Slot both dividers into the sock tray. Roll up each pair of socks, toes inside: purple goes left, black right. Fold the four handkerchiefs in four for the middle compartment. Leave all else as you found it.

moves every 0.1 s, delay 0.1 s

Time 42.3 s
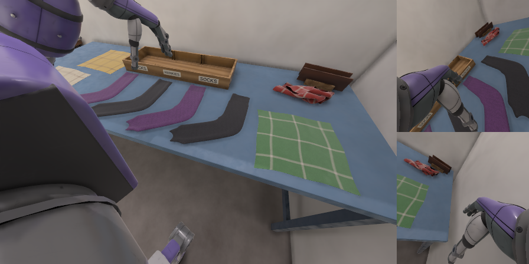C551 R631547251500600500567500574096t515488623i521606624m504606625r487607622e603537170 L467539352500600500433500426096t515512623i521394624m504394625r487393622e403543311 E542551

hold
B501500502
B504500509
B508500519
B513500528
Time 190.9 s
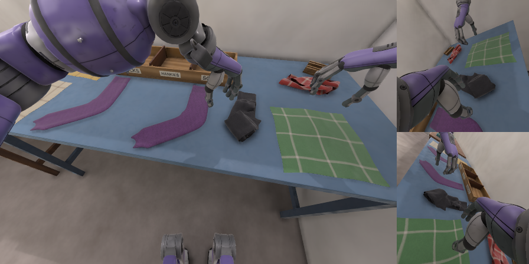C554 R589556323500600500425500567062t515509624i521586625m504586625r487586621e624528240 L515559323500600500412500452051t515487624i521420625m504420625r487420622e422526297 E500554

L515506503499501503500
L523510504498501504500
L529511504498501505500e532496509
L530512504498502505500e535496508
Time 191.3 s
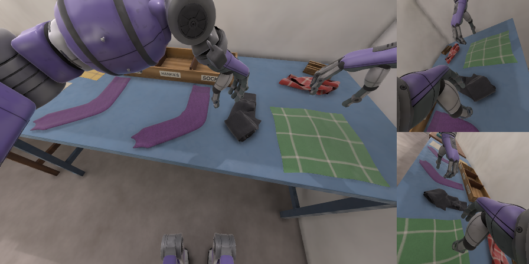C554 R589556323500600500425500567062t515509624i521586625m504586625r487586621e624527240 L523562324496600497412495454051t515487624i521420625m504420625r487420622e433526301 E500554

L530512505498502505500
L530514505497501505500
L529515505498501504500
L525520504499501503500
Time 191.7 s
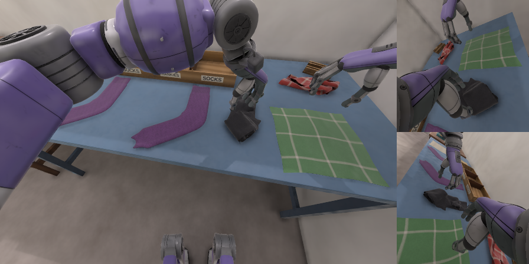C554 R589557323500600500425500567062t515509624i521586625m504586625r487586621e624528240 L536568326487599493411486456051t515487624i521420625m504420625r487420622e450527303 E500554

L519524503499501503500
L511527502
L505526501
L502522500e500510499
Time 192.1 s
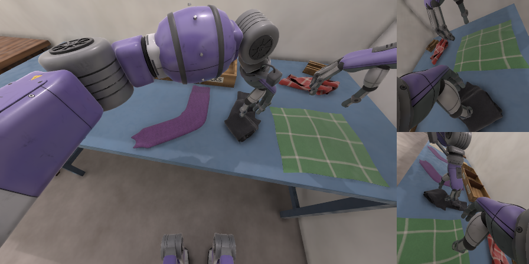C554 R589557323500600500425500567062t515509624i521586625m504586625r487586621e624528240 L542577327484598492411482458051t515487624i521420625m504420625r487420622e456530302 E500554

L501515501e500505500
L500508501
L500502500
hold
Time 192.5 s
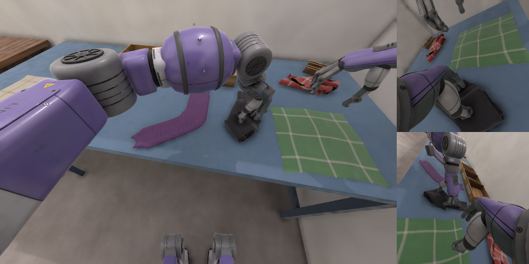C554 R589556323500600500425500567062t515509624i521586625m504586625r487586621e624527240 L543584327484598492411482457051t515487624i521420625m504420625r487420622e457533302 E500554

hold
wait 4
L500500500500500499500t500498500i500502500m500502500r500502500
Lt500496500m500501500r500506500
L500500500501500499500t500498500m500502500r500502500
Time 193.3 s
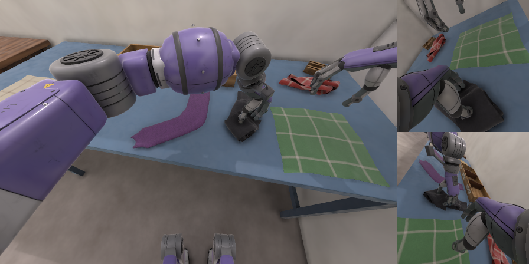C554 R589556323500600500425500567062t515509624i521586625m504586625r487586621e624528240 L543584327485599492411483457050t515486624i521421625m504421625r487421622e457533302 E500554

L500500500501500499500t500495500i500505500m500505500r500505500
L500501500501500499500
L500500500501500498500i500505500m500505500r500505500
Lt500497500i500505500m500505500r500504500
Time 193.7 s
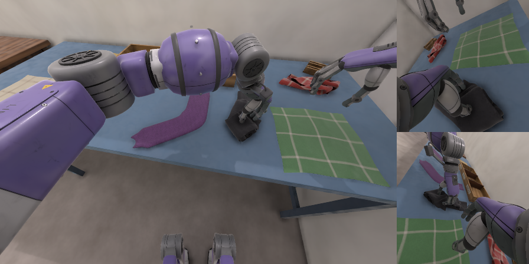C554 R589556323500600500425500567062t515509624i521586625m504586625r487586621e624528240 L543584327487599494411486457039t515481624i521427625m504426625r487427622e455534302 E500554

L499500500500499499500t500497500i500504500m500505500r500505500
L500501500500499499500t500497500i500505500m500505500
L500501500501500499500t500496500i500504500m500505500r500505500
L500500500501500499500t500496500i500504500m500504500
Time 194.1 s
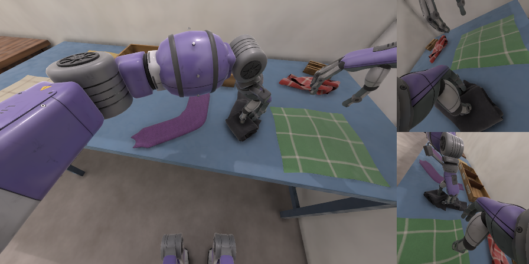C554 R589556323500600500425500567062t515509624i521586625m504586625r487586621e624528240 L543584327489599495411487456030t515478624i521432625m504433625r487432622e454534302 E500554

L499500500500500498500t500494500i500505500m500505500r500505500
Lt500496500
L500500500501500499500t500494500i500505500m500505500r500505500
L501500500501500499500i500504500
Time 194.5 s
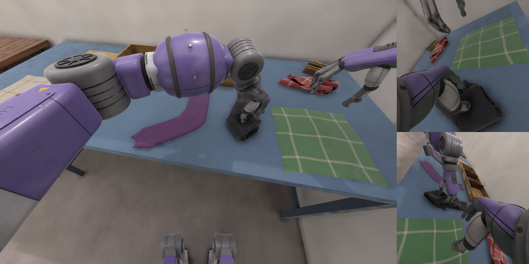C554 R589556323500600500425500567062t515509624i521586625m504586625r487586621e624528240 L543584327491599495411489456020t515472624i521438625m504438625r487438622e453535302 E500554

L500501500501500499500t500496500i500505500m500505500r500505500
L499501500501500498500t500496500i500504500
Lt500495500i500505500m500505500r500505500
L500500500500500499500t500495500i500506500m500505500r500506500
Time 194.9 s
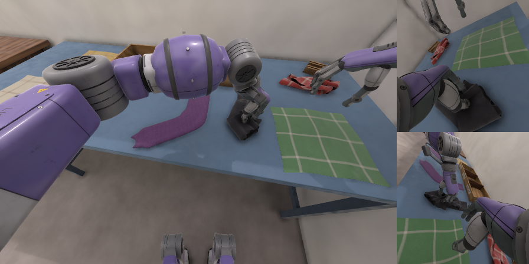C554 R589556323500600500425500567062t515509624i521586625m504586625r487586621e624528240 L543584327493600496410492456010t515468625i521443626m504443625r487443622e452536302 E500554

L500500500500500499500t500495500i500506500m500505500r500506500
Lt500494500i500507500m500506500r500506500
Lt500493499i500507498m500506499r500506499
Lt500491499i500507498m500507499
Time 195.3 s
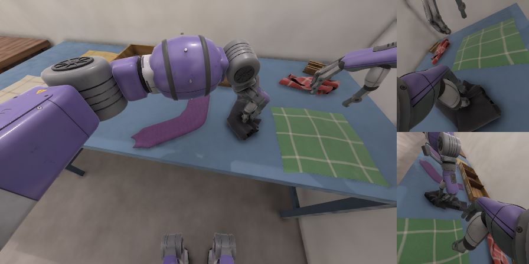C554 R589556323500600500425500567062t515509624i521586625m504586625r487586621e624528240 L543584327494600496410493456004t515467626i521448626m504448626r487451622e451536302 E500554

Lt500488497i499507498m500503498
Lt501480494i499510496m501505497
Lt502474491i498514494m501507496
hold
hold
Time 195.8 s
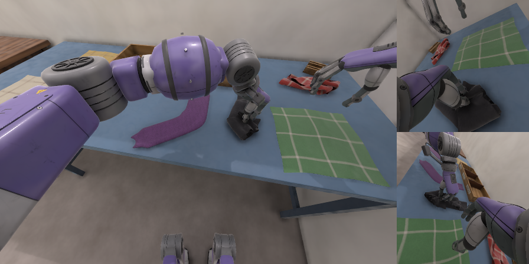C554 R589556323500600500425500567062t515509624i521586625m504586625r487586621e624528240 L543584327494600496410493456002t516466626i522449626m504449626r487453621e451536302 E500554

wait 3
L499497499501500499500
L497492499
L495488498501500498500
L494486497501500498500
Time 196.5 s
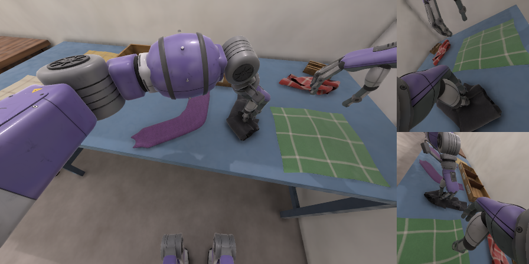C554 R589556323500600500425500567062t515509624i521586625m504586625r487586621e624528240 L542581327495600498410495456002t516466626i522448626m504449626r487453621e449535302 E500554

L492487496501500498500
L490487495501500498500
L489488494
L488489494501500499500
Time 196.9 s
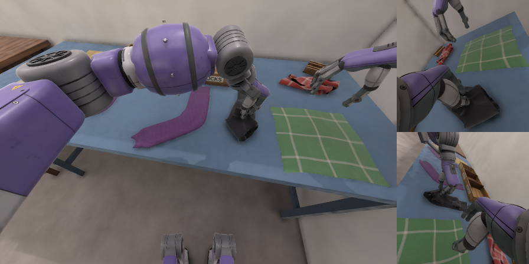C554 R589556323500600500425500567062t515509624i521586625m504586625r487586621e624528240 L538576325498600499410498456002t516465626i522448626m504449626r487453621e445534302 E500554

L489491494501500499500e486492499
L489492495500500499500e486494498
L492494496500500499500
L495496497
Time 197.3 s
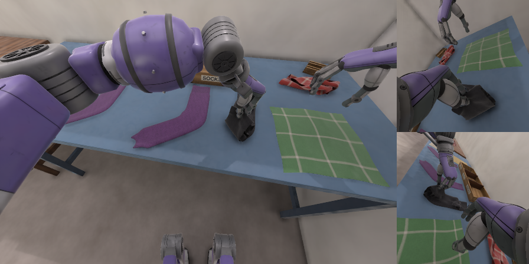C554 R589556323500600500425500567062t515509624i521586625m504586625r487586621e624528240 L534572323500600500410500456002t516465626i522448626m504449626r487453621e439532302 E500554

L497498499
hold
hold
hold
hold
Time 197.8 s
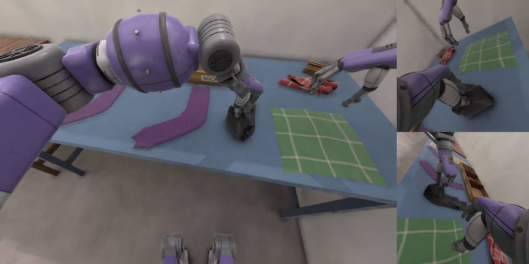C554 R589557323500600500425500567062t515509624i521586625m504586625r487586621e624528240 L533572322500600500410500456002t516465626i522448626m504449626r487453621e437531301 E500554

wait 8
L501500500498500503500
L503500501496500507500
L504500502495500511500
L505500502494500514500
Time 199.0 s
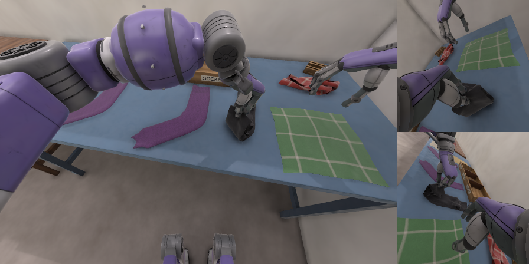C554 R589557323500600500425500567062t515509624i521586625m504586625r487586621e624528240 L533572323493600496411492456002t516465626i522448626m504449626r487453621e443529302 E500554

L505500503493500515500
L506501503492500515500
L506501503493500515500
L505500502493500515500
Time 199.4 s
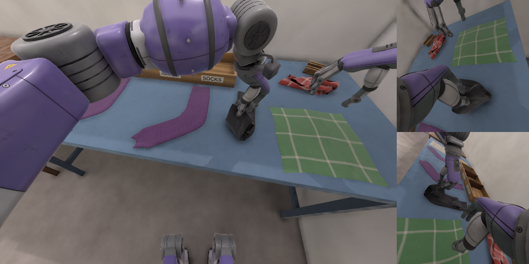C554 R589557323500600500425500567062t515509624i521586625m504586625r487586621e624528240 L534572323473596487414470458002t516466626i522449626m504449626r487453621e454525303 E500554

L505500502493500514500
L505501502493500514500t501476491
L505502503493500514500
L505501503494500513500
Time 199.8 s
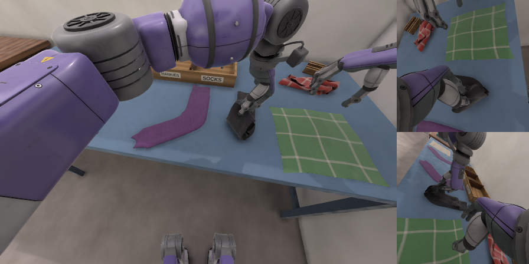C554 R589557323500600500425500567062t515509624i521586625m504586625r487586621e624528240 L536572324451584476425445463002t516466626i522449626m504449626r487453621e475522299 E500554

L503501502496500510500
L502500501498500507500
hold
hold
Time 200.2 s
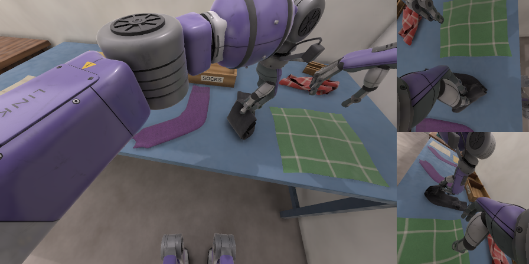C554 R589557323500600500425500567062t515509624i521586625m504586625r487586621e624528240 L537572324440575471433434467002t516466626i522449626m504449626r487453621e486521295 E500554

L500501500500500500500
L500501500
L500500500
hold
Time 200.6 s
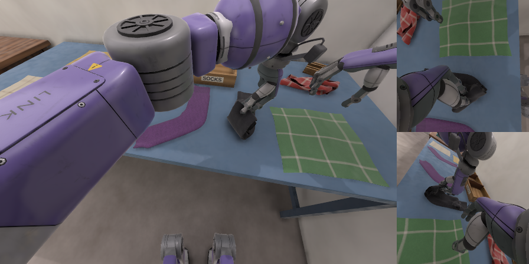C554 R589557323500600500425500567062t515509624i521586625m504586625r487586621e624528240 L537572324440575471433433467002t516466626i522449626m504449626r487453621e486521295 E500554

hold
R499500500 L499500500
R498500501 L498500500 B500500499
R496500502500499500500 L496500501 B500499497
R494500503 L494500501500499500500 B501499495
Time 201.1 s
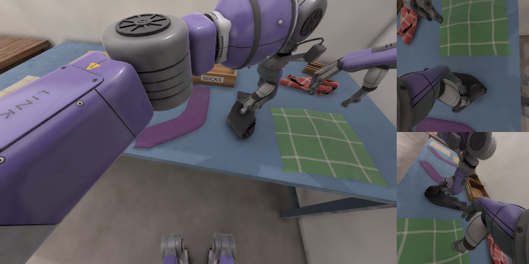C554 R589557323500600500425500567062t515509624i521586625m504586625r487586621e624528240 L537572324440575471433433467002t516466626i522449626m504449626r487453621e485521295 E500554

R493500503500499500500 L493500501499498500500 B501498493
R490500504500498500500 L490500502499498500500 B501498491
R488500505500497500500 L488500501500498500500 B501498489
R486500506500497500500 L486500501500497500500 B502497488
